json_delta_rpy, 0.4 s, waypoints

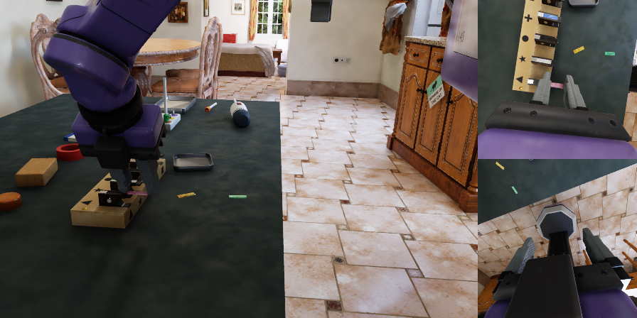R 353 -63 281, 0 0 -100, 0 -100 0, 94. L 570 210 60, 6 -49 -87, -99 -13 0, 27. Camera 318 694 284, 21 -92 -34, -97 -23 2

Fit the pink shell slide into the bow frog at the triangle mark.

{"right": {"position": {"x": 0.2, "y": -0.2, "z": -0.1}}, "left": {"position": {"x": 2.0, "y": -0.2, "z": -2.8}, "rotation": {"roll": 0.0, "pitch": 0.0, "yaw": -0.2}, "grip": 0.27}}
